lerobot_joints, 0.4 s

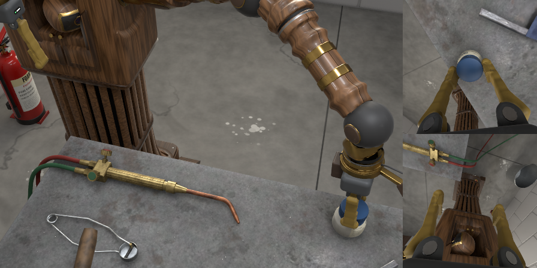R joints 128 4 85 89 127 89 -97, 360 58 245, 0 0 -100, 0 -100 0, 100. L joints 132 48 -26 51 -11 -59 -148, 398 733 63, 2 13 -99, 98 -18 0, 49. Torso joints 342. Camera 915 596 761, -65 -20 -74, -28 96 -1
{"right_j1.pos": 127.7, "right_j2.pos": 4.4, "right_j3.pos": 85.0, "right_j4.pos": 89.3, "right_j5.pos": 126.6, "right_j6.pos": 89.2, "right_j7.pos": -97.0, "right_grip.pos": 100, "left_j1.pos": 131.7, "left_j2.pos": 47.6, "left_j3.pos": -26.2, "left_j4.pos": 50.6, "left_j5.pos": -10.8, "left_j6.pos": -59.0, "left_j7.pos": -148.0, "left_grip.pos": 49, "t1.pos": 342.4}

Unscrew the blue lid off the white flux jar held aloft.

{"right_j1.pos": 128.8, "right_j2.pos": 2.6, "right_j3.pos": 84.8, "right_j4.pos": 92.2, "right_j5.pos": 120.0, "right_j6.pos": 84.9, "right_j7.pos": -98.7, "right_grip.pos": 100, "left_j1.pos": 137.2, "left_j2.pos": 46.0, "left_j3.pos": -28.2, "left_j4.pos": 49.8, "left_j5.pos": -11.9, "left_j6.pos": -64.0, "left_j7.pos": -148.8, "left_grip.pos": 39, "t1.pos": 342.4}
